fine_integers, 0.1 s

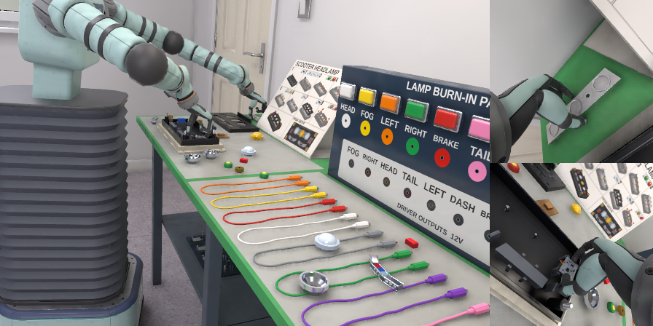R 422 -106 35, -6 -2 -100, 96 27 -7, 17, tips 14 18 91, 14 60 92, 5 37 56. L 678 337 12, 0 0 -100, -97 -25 0, 27, tips 13 -12 104, 13 -67 105, 5 -36 61. Base. Camera 369 -1379 381, 15 94 -31, 99 -13 7
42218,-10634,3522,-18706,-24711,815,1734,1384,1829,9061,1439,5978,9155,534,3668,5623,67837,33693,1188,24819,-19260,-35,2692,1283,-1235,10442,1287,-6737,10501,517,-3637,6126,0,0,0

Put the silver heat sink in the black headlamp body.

42234,-10650,3367,-18709,-24693,842,225,1410,2118,9002,1485,5602,9053,532,3667,5689,67852,33674,825,24803,-19249,-104,3341,1259,-741,10463,1260,-7101,10542,454,-3632,6232,-3,1,-1
